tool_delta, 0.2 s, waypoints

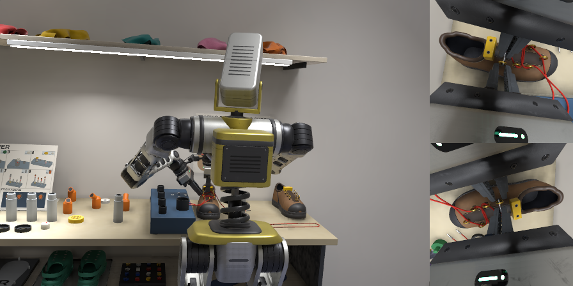R -6 444 1781, -1 98 17, -3 -17 98, 4. L -44 460 1784, 64 75 15, 3 17 -98, 13. Base. Camera 554, 1 13 99, 100 -6 0

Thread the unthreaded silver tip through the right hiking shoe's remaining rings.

R509500503500501500496 L500500499500499500500 B500500500
